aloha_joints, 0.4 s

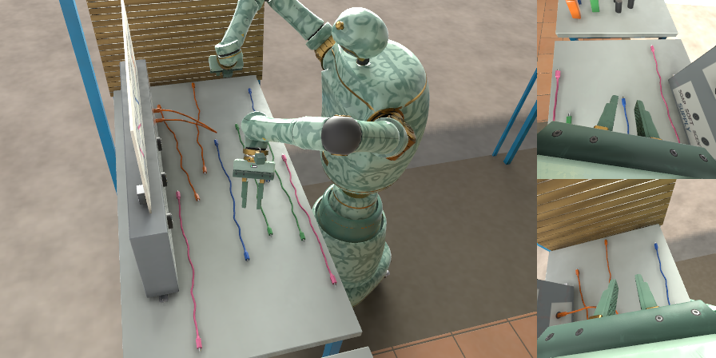R joints 143 33 -134 111 -124 126 -75, 452 -320 238, -2 -65 -76, -100 2 0, 31. L joints 138 29 -133 113 -126 110 -75, 492 282 196, 21 60 -77, 94 -35 -1, 30. Torso joints 295. Base. Camera 695 1103 1157, -20 -67 -71, -97 26 3
[2.408, 0.511, -2.319, 1.967, -2.204, 1.915, -1.311, 0.27, 2.503, 0.582, -2.333, 1.933, -2.166, 2.199, -1.302, 0.28, 0.295, 0.000, 0.000, 0.000]

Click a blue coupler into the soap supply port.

[2.182, 0.493, -2.369, 1.762, -2.228, 1.882, -1.152, 0.27, 2.502, 0.582, -2.333, 1.933, -2.166, 2.199, -1.303, 0.28, 0.295, 0.000, 0.000, 0.000]
